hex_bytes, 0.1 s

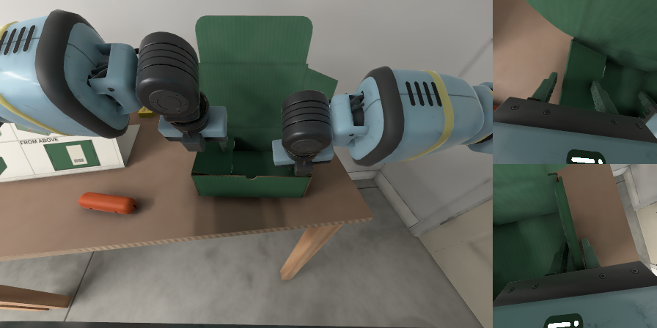R 133 347 302, 23 89 38, 97 -22 -6, 27. L -89 286 309, 2 91 41, 100 -1 -2, 65. Base. Camera 371, 0 75 66, 100 0 0

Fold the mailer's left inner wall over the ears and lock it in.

800800800800800800C237E77EF8458177E980C7DD800800800
